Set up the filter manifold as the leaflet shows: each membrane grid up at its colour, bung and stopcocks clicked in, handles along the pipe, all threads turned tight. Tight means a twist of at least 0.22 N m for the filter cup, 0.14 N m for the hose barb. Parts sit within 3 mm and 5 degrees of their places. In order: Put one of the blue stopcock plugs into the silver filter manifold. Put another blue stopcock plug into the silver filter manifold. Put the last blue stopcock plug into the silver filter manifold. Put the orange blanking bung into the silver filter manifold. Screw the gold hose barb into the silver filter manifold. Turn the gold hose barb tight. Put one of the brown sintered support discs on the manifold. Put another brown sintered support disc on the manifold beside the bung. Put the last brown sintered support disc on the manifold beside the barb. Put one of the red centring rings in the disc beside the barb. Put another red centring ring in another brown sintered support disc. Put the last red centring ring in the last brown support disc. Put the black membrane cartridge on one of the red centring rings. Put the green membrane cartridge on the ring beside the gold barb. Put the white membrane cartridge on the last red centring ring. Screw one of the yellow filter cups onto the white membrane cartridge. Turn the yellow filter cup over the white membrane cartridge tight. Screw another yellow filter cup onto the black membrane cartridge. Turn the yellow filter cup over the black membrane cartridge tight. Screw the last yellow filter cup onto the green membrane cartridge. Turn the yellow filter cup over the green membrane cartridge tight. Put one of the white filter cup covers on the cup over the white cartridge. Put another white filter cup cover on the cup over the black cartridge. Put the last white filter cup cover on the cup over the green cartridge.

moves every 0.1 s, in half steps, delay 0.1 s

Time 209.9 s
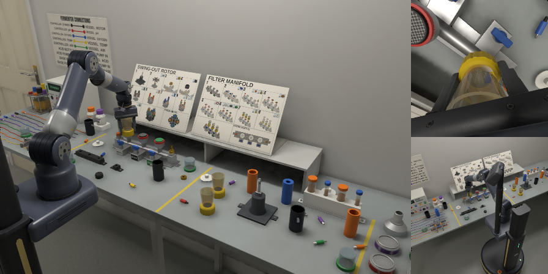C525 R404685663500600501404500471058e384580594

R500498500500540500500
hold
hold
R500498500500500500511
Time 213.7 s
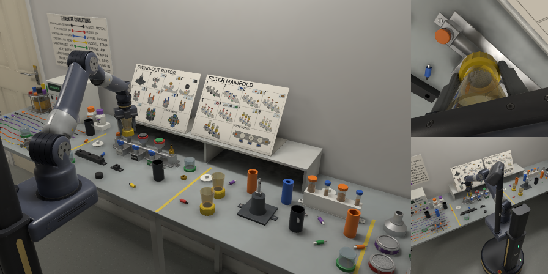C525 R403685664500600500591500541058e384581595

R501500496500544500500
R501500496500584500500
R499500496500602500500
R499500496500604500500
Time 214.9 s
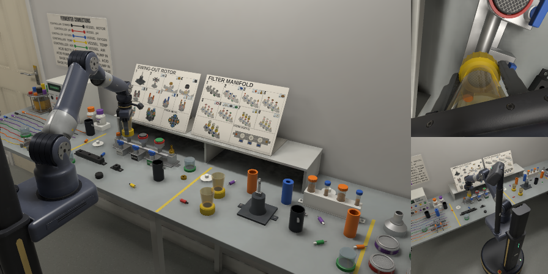C525 R404686663499600501495501400058e385581595

R496498499498606500500
R498498500498606500500
R498498500500604500500
R498498500500600500500
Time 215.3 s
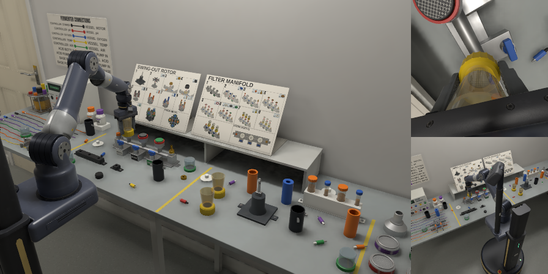C525 R404686663500600501424500435058e384581595

R498498502500562500500
hold
hold
hold
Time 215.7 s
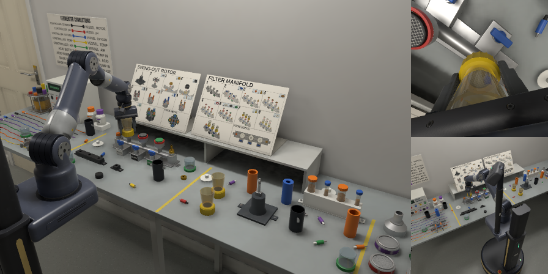C525 R404686663500600500406500465058e384581595

R498498502502504500515
hold
hold
hold
hold
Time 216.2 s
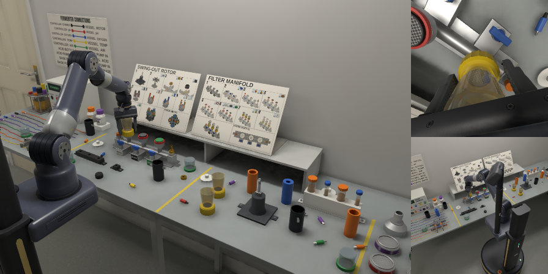C525 R403686664500600500406500466073e384581595

hold
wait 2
R501484496
R501468496
R500450498
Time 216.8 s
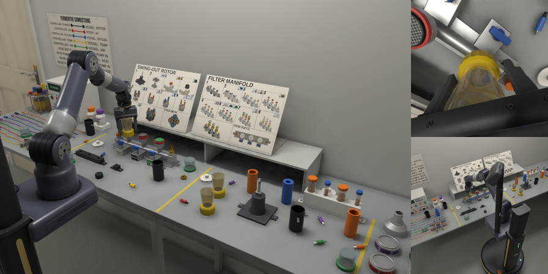C525 R403685664500600501406500467073e384580594

R500436498
R500428498
R503430495
R518436483500490500500
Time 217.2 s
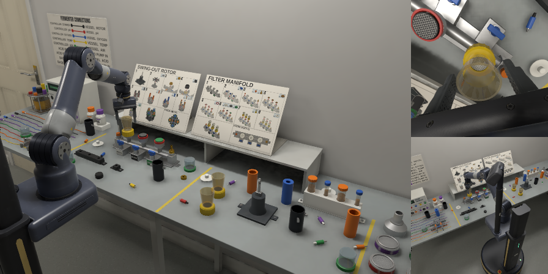C525 R403672664500600501406500467073e383575590

R536446465500480500500
R559462445500468500500
R574478432498458500509
R580488425498456500500
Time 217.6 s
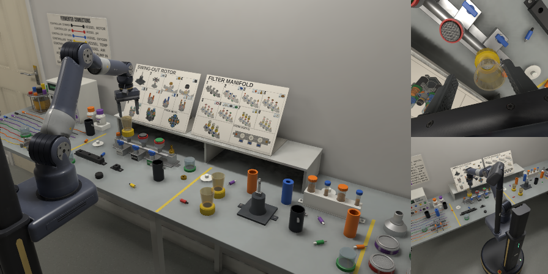C525 R411660657500600501412501453073e385569582

R580492423500456502500
R580494423500454500500
R582494424500454500500
R582496425500454500500
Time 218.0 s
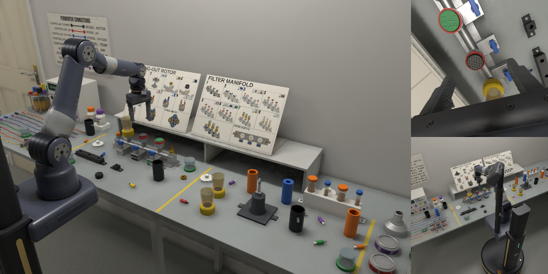C525 R429658640500600501432500426082e390565572

R580498425500454500500
R580498425498454500500
R582498425498454498500
R580500425500454498500
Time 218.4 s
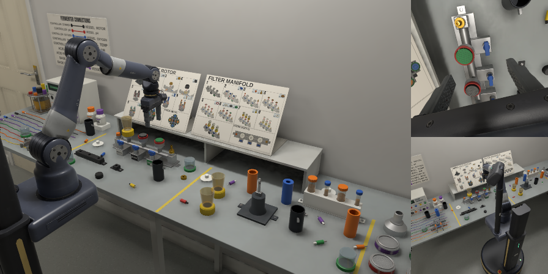C525 R447658624499600501462500407082e397564565

R577500427500454500500
R579498427500454500500
R581498427498456500500
R582498424498454500500
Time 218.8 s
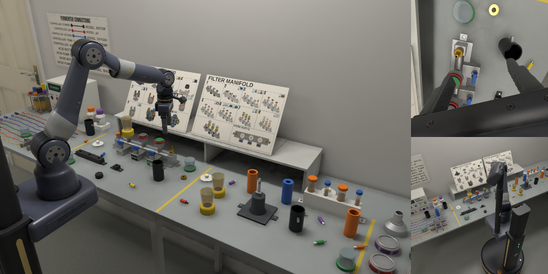C525 R464658608499600501496501400082e404564559

R579500427500454500500
R579502427500454498500
R579504427500454498500
R579506427500456500500
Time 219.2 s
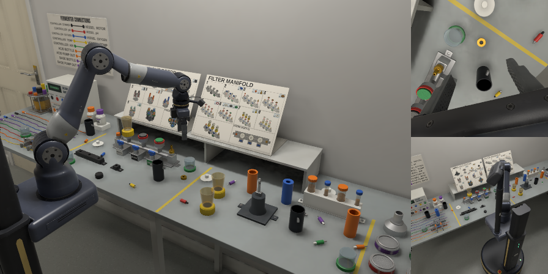C525 R483658591500600501531501405082e413568554

R579512427500456500500
R579520427498454498500
R576526431498456498500
R572536434500458500500
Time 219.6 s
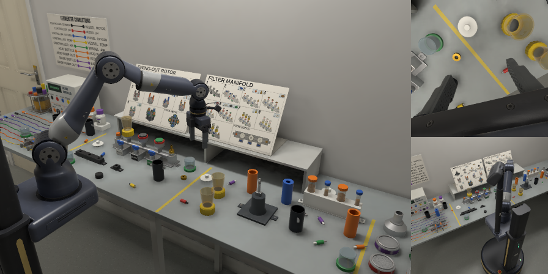C525 R500661574500600501562501421082e424574549

R567548437500462500500
R551562452500470498500
R536568467500478498500
R518554481500488498500
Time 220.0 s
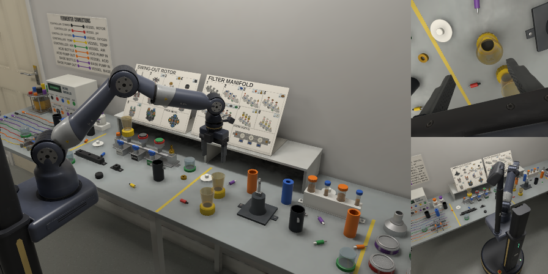C525 R515672561499600501581501442082e436586544

R506536493
R500516498
hold
hold
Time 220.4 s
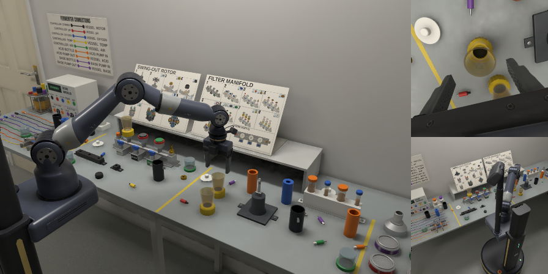C525 R518681559500600501584501446082e440591544

hold
hold
R498498502
R495498503
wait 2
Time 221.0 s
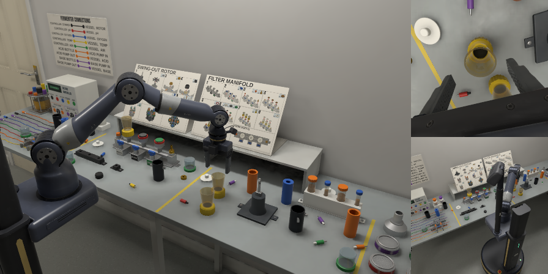C525 R517681559500600501584500446082e440590544

hold
R500508500
R502520498
R502534498
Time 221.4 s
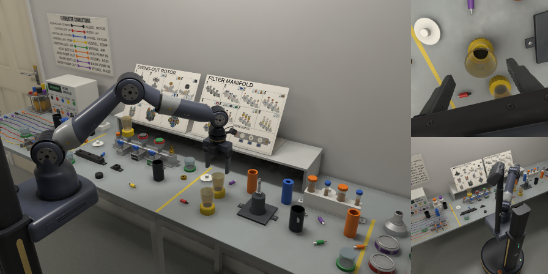C525 R518682559500600501584500446082e440591544

R502544498
R500552500
R500550500
R498550500
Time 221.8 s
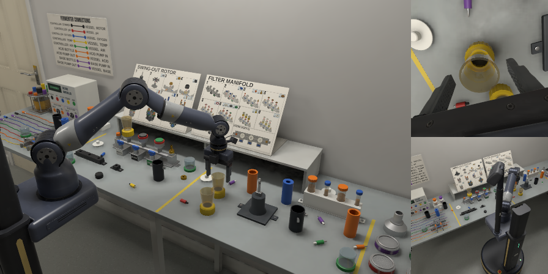C525 R518693559500600501584501446082e443595544

R498550500
R498548500
R498542500
R498532500
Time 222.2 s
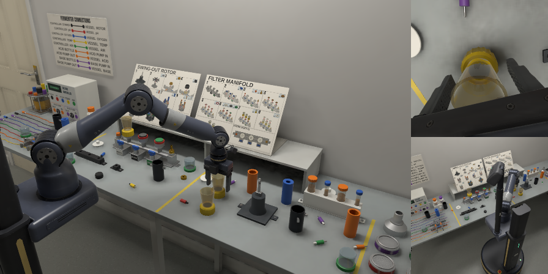C525 R518704559500600501584501446082e446601545

R498520500
R498508500
hold
hold
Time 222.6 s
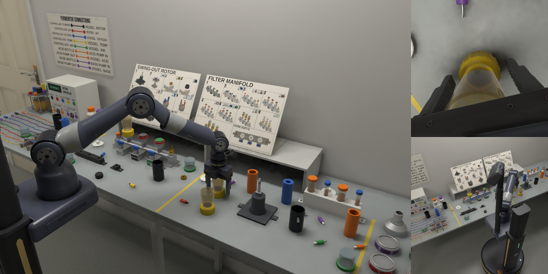C525 R518708559500600501584500446082e448604545

R498498500500500500468
hold
hold
hold
hold
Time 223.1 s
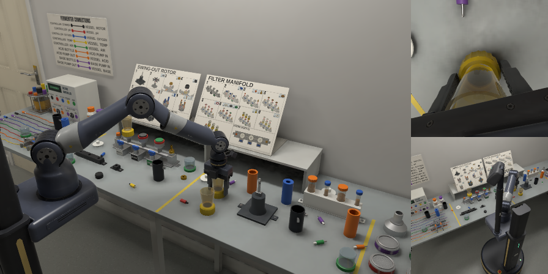C525 R518708559500600501584500446060e448604545

hold
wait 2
R498486500498500500490
R498468500498498500500
R493440505500494500500
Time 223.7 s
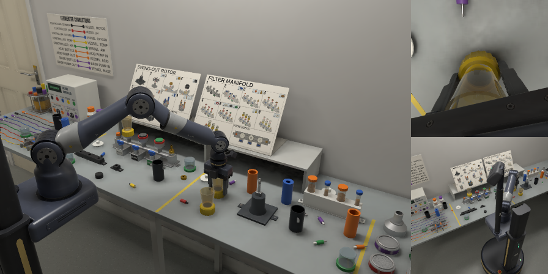C525 R518707559500600500584500446058e447604545

R485418511502488500500
R472406525500476500500
R457408538500464500500
R444420551500450500500
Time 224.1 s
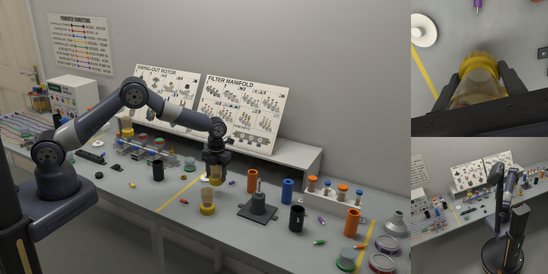C525 R515691562500600500590500455058e441593546

R436436560500442502500
R428452566500436502500
R424462569500430500500
R421472573500426500500
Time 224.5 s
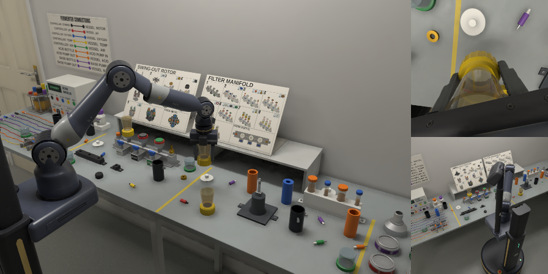C525 R502677575500600500600500497058e430580551

R420480575502426500500
R420488575502426500500
R418492575500426502500
R418496575500426502500
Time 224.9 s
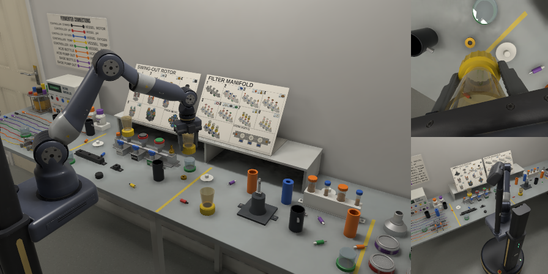C525 R485672592501600500586499551058e418572557

R421498573502426500500
R421498573502426500500
R418498575500426500500
R420500575500426500500
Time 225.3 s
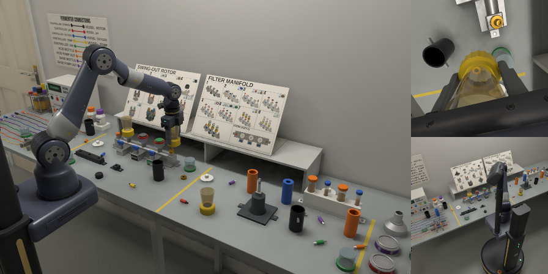C525 R467672609500600500544500590058e410569564

R420498577502426500500
R421500573502426502500
R421500573500426502500
R420502575500426500500
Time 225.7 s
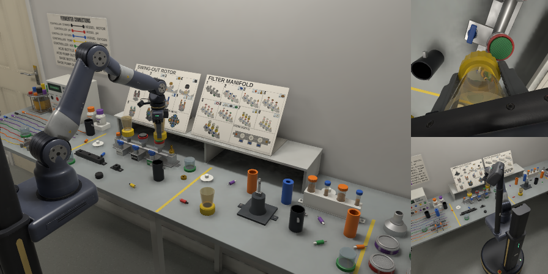C525 R449672626500600500488500599058e402569571

R420502575502426500500
R428504568502432502500
R436506562502438502500
R454510541502456500500
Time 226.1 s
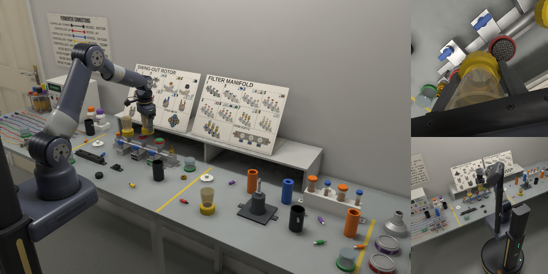C525 R432673643500600500437500578058e395571580

R473508523502474500500
R488504508
R496500499500498500500
R500498498
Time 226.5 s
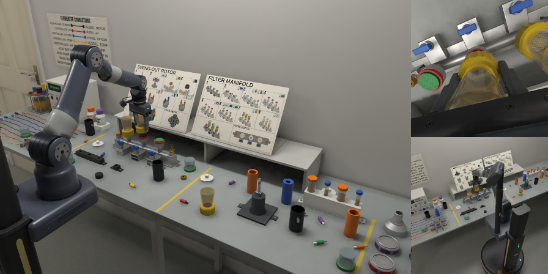C525 R425675650500600501421499562058e393573584

R500498498
hold
hold
R501498496
R503498495
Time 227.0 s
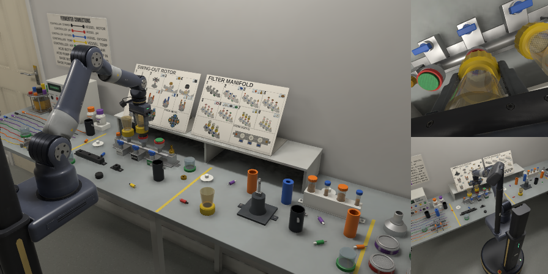C525 R425675650500600500421500561058e393573584

hold
hold
hold
R498506498
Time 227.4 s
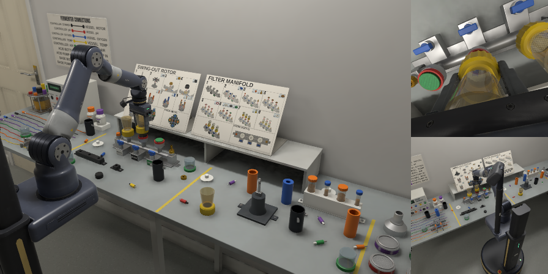C525 R426675649500600500421500562058e393573583

R501516496
R501520496
R500518498
R498516498
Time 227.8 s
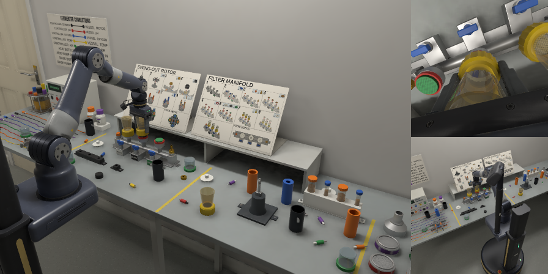C525 R426678649500600500421500562058e393574584

R500516498
R500518498
R500518498
R498514498
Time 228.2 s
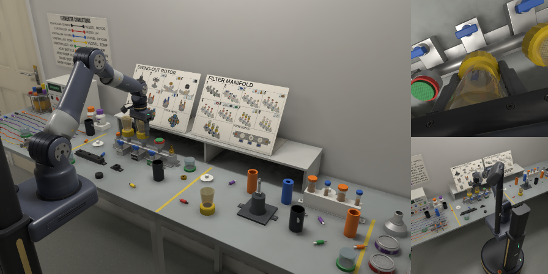C525 R426683649500600500421500562058e394576586

R498512498
hold
hold
R498504498500544500500
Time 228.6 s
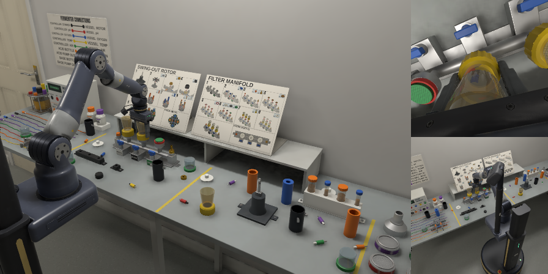C525 R426684649500600500421500562058e395577587

R498504498500588500500
R498504498500602500500
R498504498500604500500
R498504498500604500500
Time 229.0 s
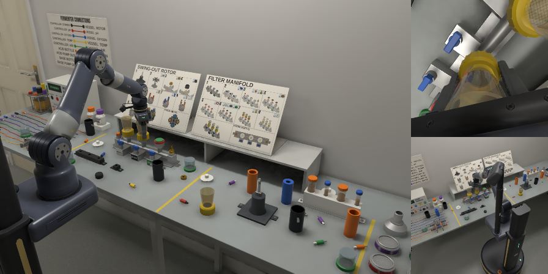C525 R426685649500600500471500596058e395577587

R498502498500606500500
R498502498500604500500
R498502498500604500500
R498502498500604498500
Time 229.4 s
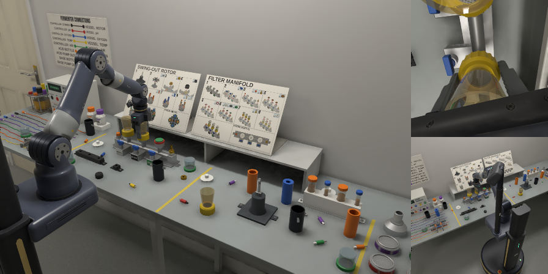C525 R426685649500600500547500588058e395577587

R498502498500604498500
R498502498500606498500
R498502498500606498500
R498502498500606498500
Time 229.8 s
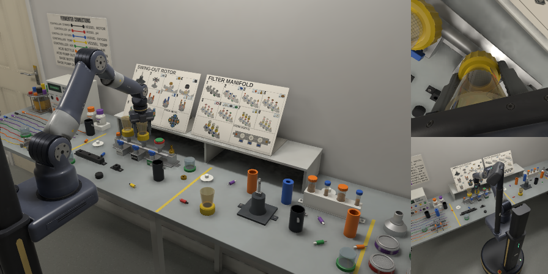C525 R426685649500600500596500528058e395577587

R498502498500604498500
R498502498500602498500
R498500498500604498500
R498500498498604498500
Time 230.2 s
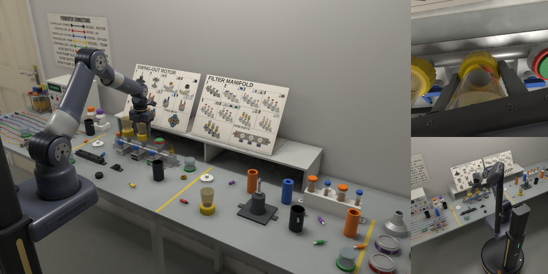C525 R426685649499600501588501453058e395577587

R498500498498604500500
R498500498498604500500
R498500498498604500500
R498500498498604500500
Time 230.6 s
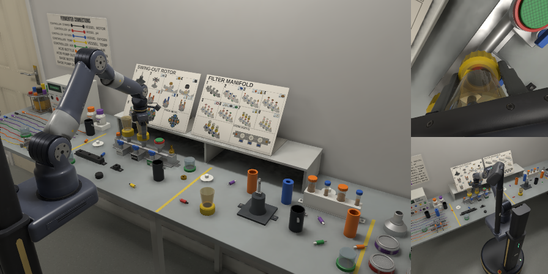C525 R426685649499600501528501404058e395577587

R498500498498602500500
R498500498498602500500
R498500498498604500500
R498500498498604500500
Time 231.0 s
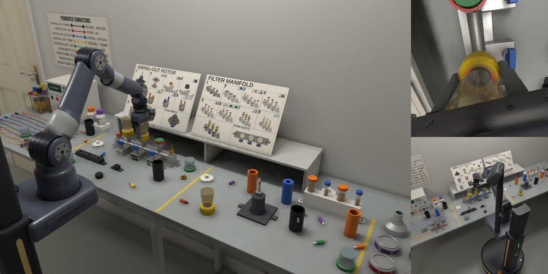C525 R426685649500600501452501412058e395577587

R498500498498604500500
R498498498500604502500
R498498498500602502500
R498498498500602502500
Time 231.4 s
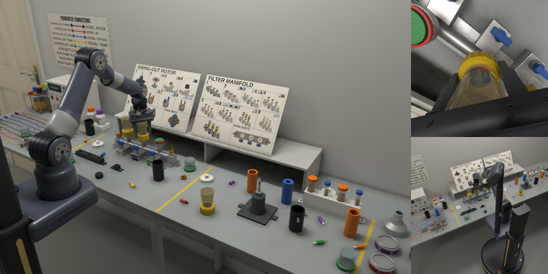C525 R426685649500600501404501472058e395577587

R498498498500596502500
R498498498500558500500
R498498498500522500500
hold
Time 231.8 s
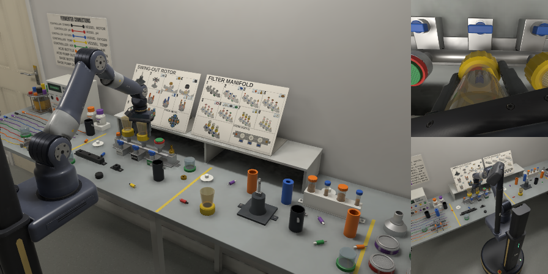C525 R426685649500600501404500527058e395577587

hold
R498498498500500502511
hold
hold
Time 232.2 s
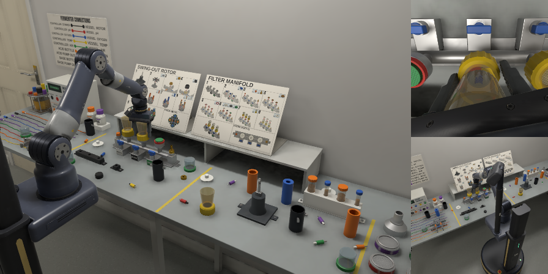C525 R426685649500600500404500528068e395577587

hold
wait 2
R501498496500492500500
R501498496500454500500
R500498498500414500500
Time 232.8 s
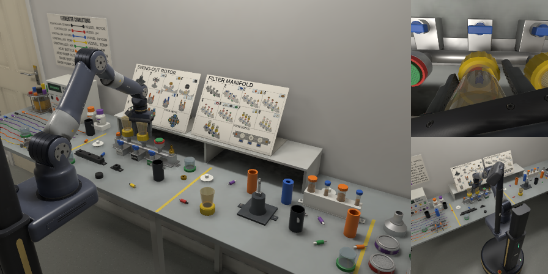C525 R426685649500600500402500521069e395577587

R498498498502398500500
R498500498502394500500
R500498498500392500500
R500498498500394500500
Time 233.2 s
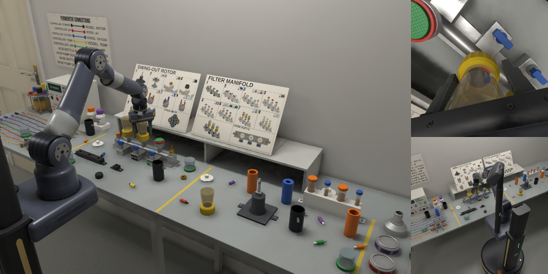C525 R426685649500600501415500447069e395577587

R500498498500392500500
R500498498500392500500
R498500498500394500500
R498500498500394500500
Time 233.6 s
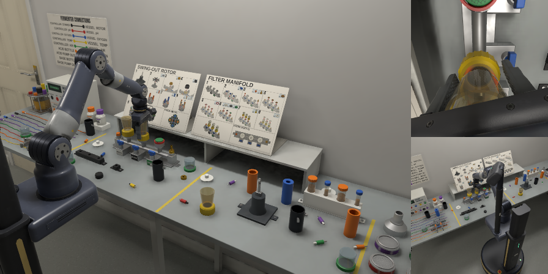C525 R426685649500600500481500402069e395577587

R500498498500394502500
R500498498500394502500
R501498496500392500500
R500498498500394500500
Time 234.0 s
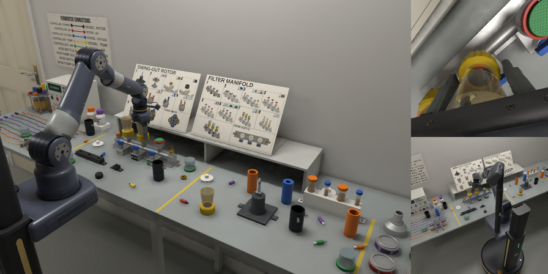C525 R426685649500600500558500419069e395577587

R500498498500394500500
R500500498500394500500
R498498498500392500500
R498498498500400500500
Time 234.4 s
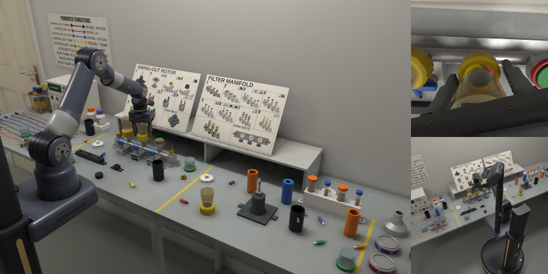C525 R426685649500600500599500486069e395577587

R500498498500438500500
hold
hold
R500498498500500500481
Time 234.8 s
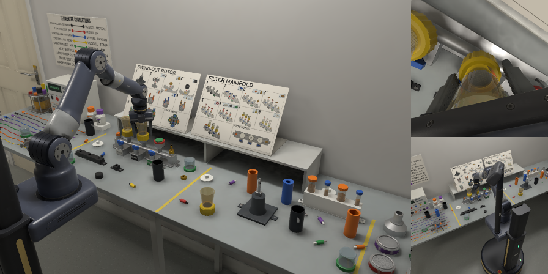C525 R426685649500600500597500524069e395577587

hold
hold
hold
R499500496
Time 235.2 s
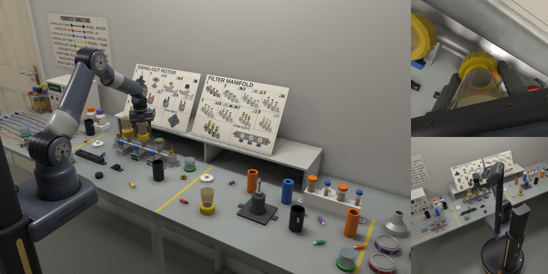C525 R426685649500600500597500524058e395577587

hold
R499502496500508500490
R499502496500546500500
R499502496500586500500
R499502496500604500500
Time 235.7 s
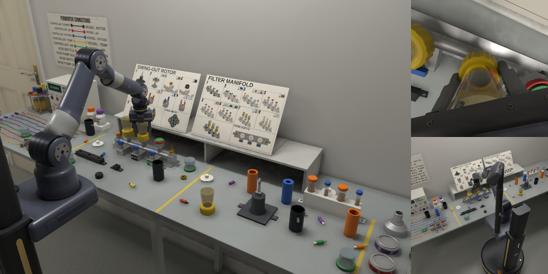C525 R426685649500600500600500501058e395577587

R499502496500606500500
R498502498500608500500
R498500498500608500500
R498500498500606498500
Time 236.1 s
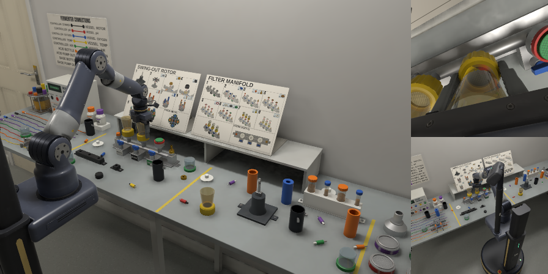C525 R426685649500600500570500428058e395577587

R498500498500608498500
R498500498500608500500
R498500498500606500500
R498500498500606500500
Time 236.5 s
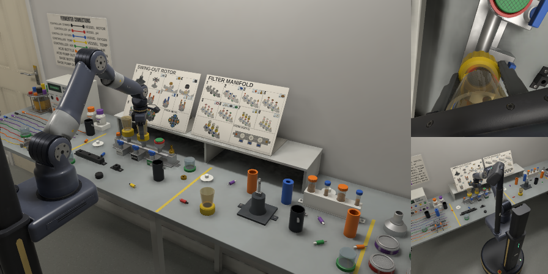C525 R426685649500600501495501400058e395577587

R498500498500606500500
R498500498500606500500
R498500498500606500500
R498500498500606500500
